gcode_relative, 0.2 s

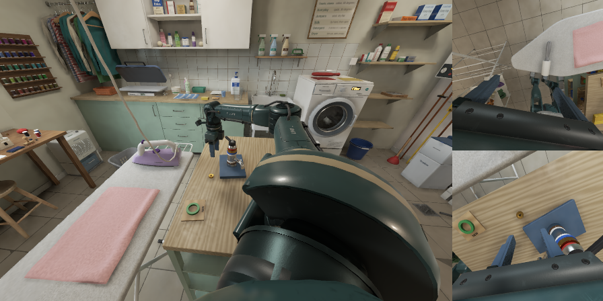R 448 -572 157, 1 0 -100, 27 -96 0, 52. L 436 322 427, 0 0 -100, 0 -100 0, 110. Base. Head -58 33. Camera 76 -76 566, 44 -71 -55, -85 -53 0

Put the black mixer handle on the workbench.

T1 G91 G1 X-10.3 Y-27.1 Z29.6 A0.4 B0.2 C-17.1 S51.9
